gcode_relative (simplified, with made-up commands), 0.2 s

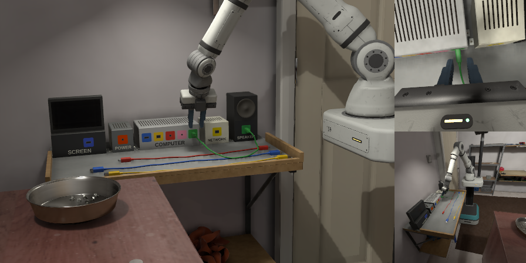R 519 -308 84, 0 -40 -92, -100 4 -2, 25. Base. Camera 921 1328 442, -23 -95 -22, -97 25 -3

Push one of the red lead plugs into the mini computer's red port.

G91 G1 X-19.1 Y10.1 Z3.1 A0.2 B0.3 C-8.4 S25.5
